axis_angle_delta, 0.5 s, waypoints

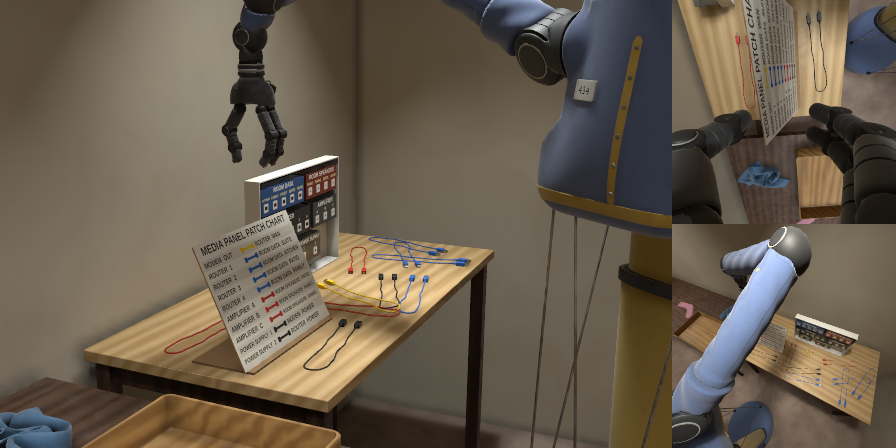R 639 -580 1283, -1 1 -100, -47 88 1, 67, tips 0 -51 177, 15 39 178, -15 39 178. Base. Camera 1360 1162 1573, -46 -86 -23, -88 47 0

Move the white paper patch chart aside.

position: -1.1 -8.1 -15.8; rotation: -0.02 -0.05 1.00 8.5; gripper: 5.0; thumb: 0.0 1.4 0.0; index: 0.0 -0.3 0.0; middle: 0.0 -0.4 0.0
base: 0.0 0.0 0.0
